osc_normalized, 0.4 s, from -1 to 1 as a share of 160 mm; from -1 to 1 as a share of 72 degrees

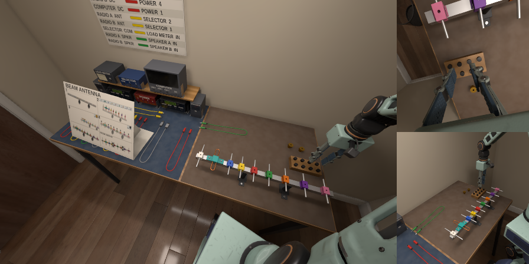R 513 -91 115, -1 0 -100, -26 96 0, 36. Head 33 52. Camera -17 176 676, 52 34 -78, 55 -84 0

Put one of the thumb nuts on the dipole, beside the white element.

[0.473, 0.175, -0.171, 0.000, 0.000, 0.000, 0.48, 0.000, 0.000]
